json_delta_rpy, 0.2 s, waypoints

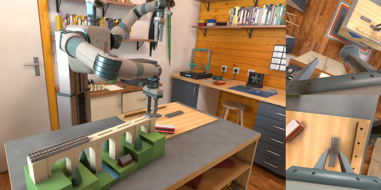R 524 -133 27, 0 0 -100, -82 57 0, 43. L 388 401 435, 0 0 -100, 0 -100 0, 128. Base. Camera 835 -1153 470, -32 90 -29, 94 35 4

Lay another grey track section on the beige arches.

{"right": {"position": {"x": -0.3, "y": -0.2, "z": -6.5}, "rotation": {"roll": 0.2, "pitch": -0.1, "yaw": 0.0}}, "left": {"position": {"x": 0.2, "y": 0.1, "z": 0.1}, "rotation": {"roll": 0.1, "pitch": 0.0, "yaw": 0.0}}, "base": {"forward": -0.4, "left": 0.3, "turn_left": 0.0}}
